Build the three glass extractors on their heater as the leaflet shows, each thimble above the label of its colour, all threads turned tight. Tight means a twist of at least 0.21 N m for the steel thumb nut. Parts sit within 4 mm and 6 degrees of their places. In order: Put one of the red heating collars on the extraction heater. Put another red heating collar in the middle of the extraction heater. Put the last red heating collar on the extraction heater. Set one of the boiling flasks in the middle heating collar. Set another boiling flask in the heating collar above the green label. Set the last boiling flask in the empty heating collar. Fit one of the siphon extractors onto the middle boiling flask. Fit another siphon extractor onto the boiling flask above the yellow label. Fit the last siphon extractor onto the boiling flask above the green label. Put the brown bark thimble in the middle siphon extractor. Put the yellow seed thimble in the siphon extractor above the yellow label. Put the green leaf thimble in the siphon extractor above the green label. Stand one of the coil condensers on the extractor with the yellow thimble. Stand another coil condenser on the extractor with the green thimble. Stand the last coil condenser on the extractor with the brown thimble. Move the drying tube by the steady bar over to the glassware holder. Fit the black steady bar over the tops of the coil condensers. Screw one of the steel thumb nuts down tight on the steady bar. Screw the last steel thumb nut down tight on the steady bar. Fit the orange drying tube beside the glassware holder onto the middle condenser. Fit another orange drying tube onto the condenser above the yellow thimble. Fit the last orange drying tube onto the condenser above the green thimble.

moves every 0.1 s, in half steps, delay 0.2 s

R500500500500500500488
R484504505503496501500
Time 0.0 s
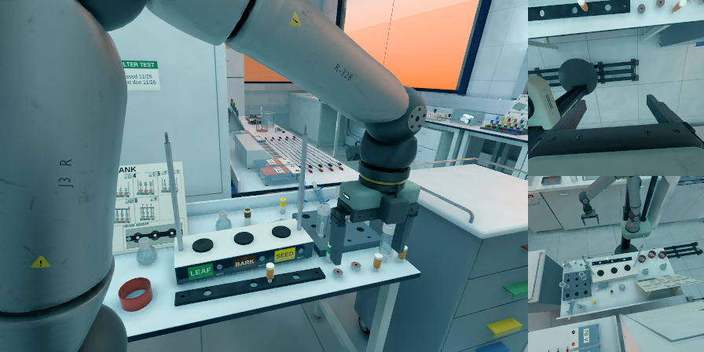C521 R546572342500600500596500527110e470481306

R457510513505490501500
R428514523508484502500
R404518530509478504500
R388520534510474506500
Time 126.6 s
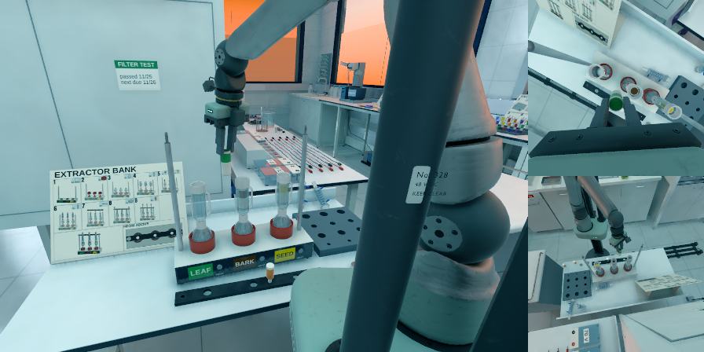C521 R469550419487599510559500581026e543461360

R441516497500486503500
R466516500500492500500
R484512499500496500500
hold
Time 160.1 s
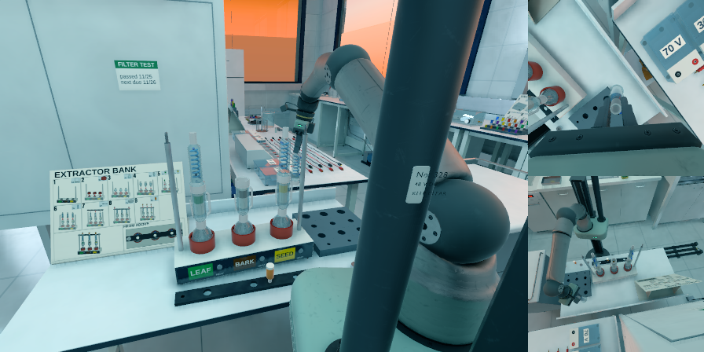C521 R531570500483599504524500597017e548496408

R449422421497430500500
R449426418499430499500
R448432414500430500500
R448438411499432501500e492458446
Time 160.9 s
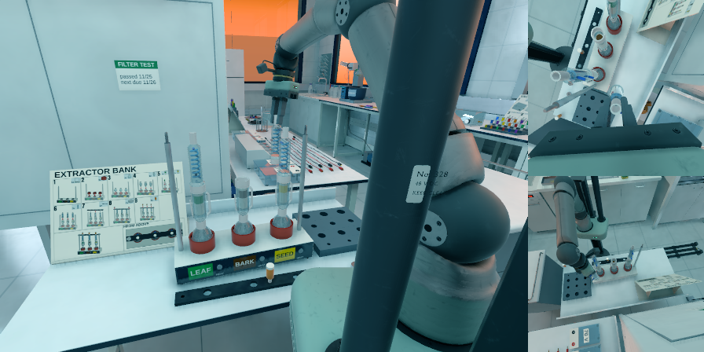C521 R508536461489598487423500563017e546471383

R438480404499432499500
R436490405500436500500
R445504419499448501500
R456516439499460501500
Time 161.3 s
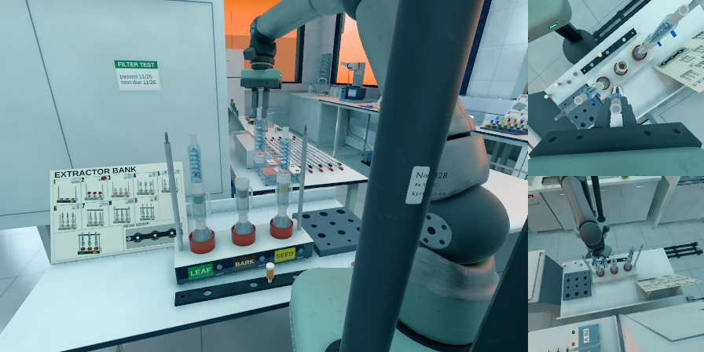C521 R496531442497598483402500522017e545467375

R475522466500476500500
R489518483500490500500
R496510496
R499504499
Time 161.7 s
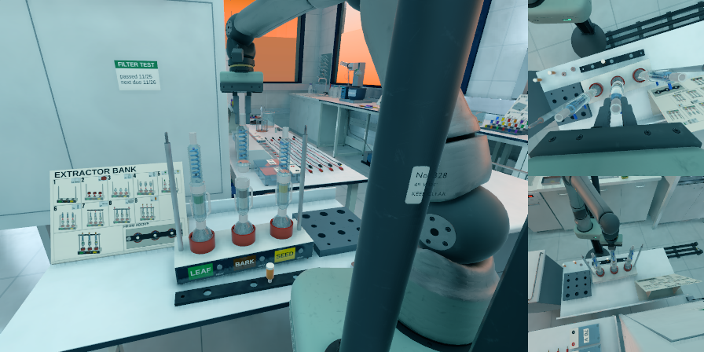C521 R486533428502598483400500491017e543465370

R500500500500500500500
hold
hold
hold
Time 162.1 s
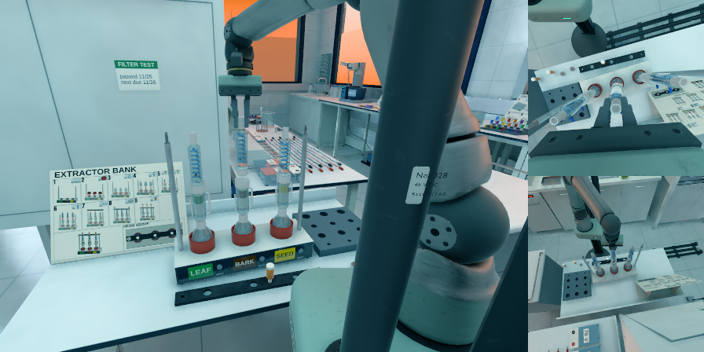C521 R486535428502598482401500489017e543465370

hold
R500502500500502500500
R499506499500504500500
R499506499500504500500
R499506499
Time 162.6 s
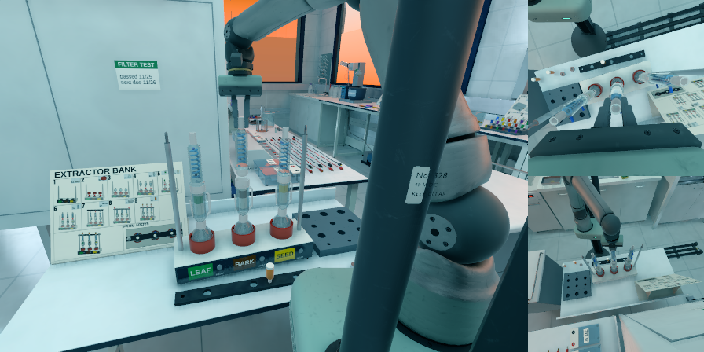C521 R486535428502598482400500490017e543465370

R500508500500502500500
R500510500
R500510500
R500510500
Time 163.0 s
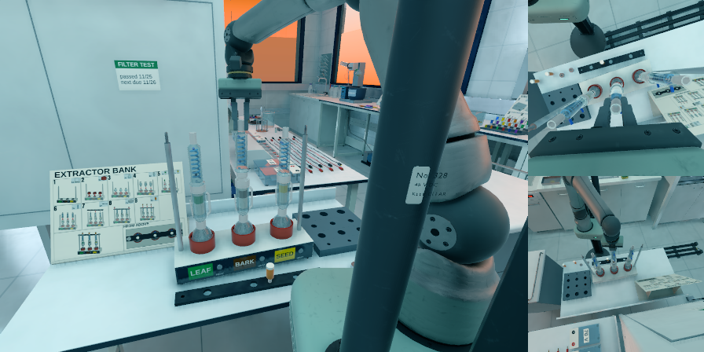C521 R486537428501598482400500492017e543465370

R500510500
R500510500
R500510500
R500510500
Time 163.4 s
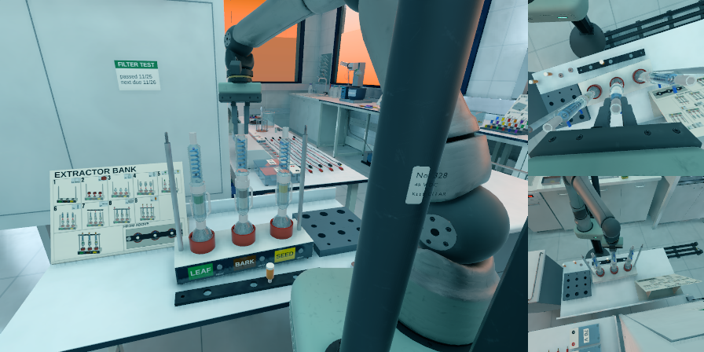C521 R486540428501598482400500492017e543466370

R500510500
R500512500
R500512500
R500510500
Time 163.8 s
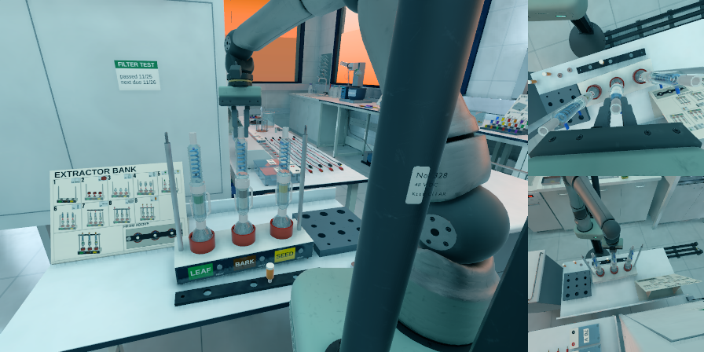C521 R486542428501598482400500492017e543466371

hold
hold
R500502500500500500526
hold
hold
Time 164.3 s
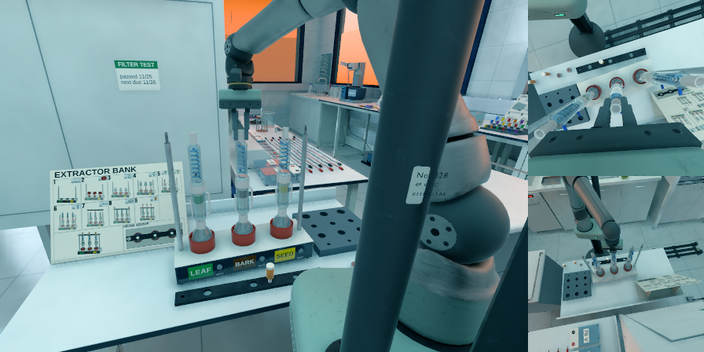C521 R486543428501598482400500492017e542466371

hold
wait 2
R501474501499500499500
R500448500497502500500
R497442483494508500500
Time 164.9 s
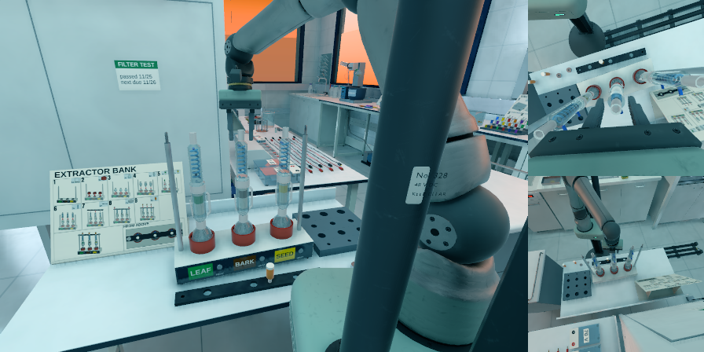C521 R486543427502598482400500492043e542466371

R497452463490512499500
R497476441486516500500
R500506426484522501500
R510542425489532500500
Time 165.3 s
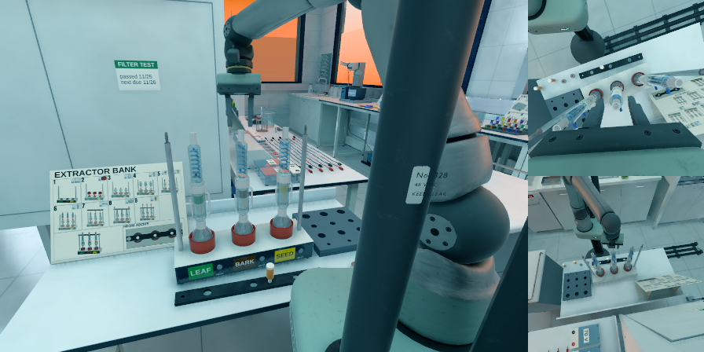C521 R485533424501598478400500497043e544465369

R517572432494542500500
R525592446497550500500
R533602459503554500500e517486463
R535608470506554497500
